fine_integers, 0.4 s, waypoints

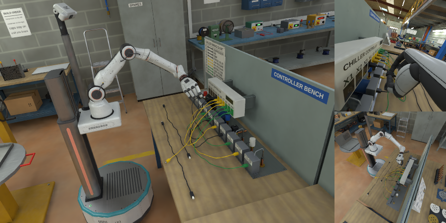R 778 -157 191, 38 -39 -84, -15 -92 36, 2, tips 25 50 154, 26 83 157, 9 65 88, -15 62 78, -32 60 71. Base. Camera 284 -1569 912, 14 87 -47, 97 -22 -11
77790,-15664,19129,26823,-1021,5822,209,2476,5047,15422,2556,8314,15654,894,6458,8775,-1459,6157,7806,-3182,6041,7102,0,0,0

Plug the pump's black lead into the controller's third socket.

77792,-15816,19140,26819,-1015,5825,0,2532,5857,15026,2682,7501,15251,894,6458,8875,-1502,6158,7774,-3082,5941,7202,-10,56,0
